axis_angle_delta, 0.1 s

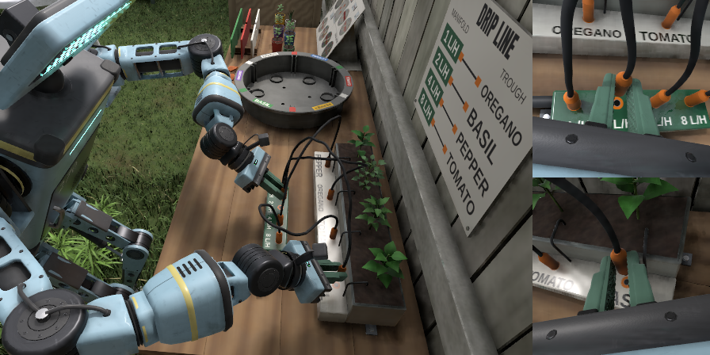R 759 -239 116, 77 35 -53, 41 -91 -1, 14. L 633 -2 93, 77 -17 -61, -22 -98 0, 14. Base. Camera 626 -629 771, -4 71 -71, 100 7 2

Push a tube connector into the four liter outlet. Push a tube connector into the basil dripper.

right position: 0.0 0.3 -2.5; rotation: 0.05 -0.86 -0.50 0.1; gripper: 0.0
left position: -0.5 -0.3 -1.4; rotation: 0.22 -0.78 0.58 0.1; gripper: 0.0
